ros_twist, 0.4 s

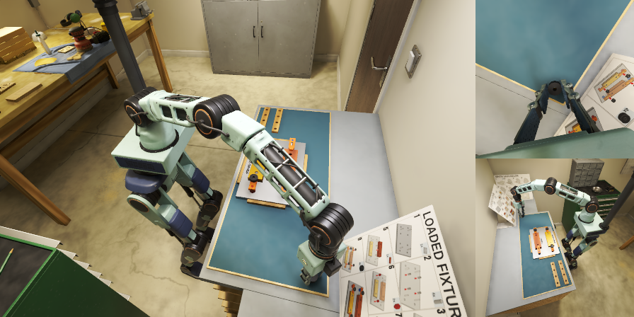R 629 -322 35, 0 0 -100, 73 68 0, 30. Base. Camera 549 -608 786, -23 66 -72, 96 25 -8

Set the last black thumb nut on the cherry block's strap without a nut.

twist: {linear: {x: 0.000, y: 0.000, z: 0.020}, angular: {x: 0.00, y: 0.00, z: 0.00}}
gripper: {position: 0.022}
cmd_vel: {linear: {x: 0.000, y: 0.000}, angular: {z: 0.000}}
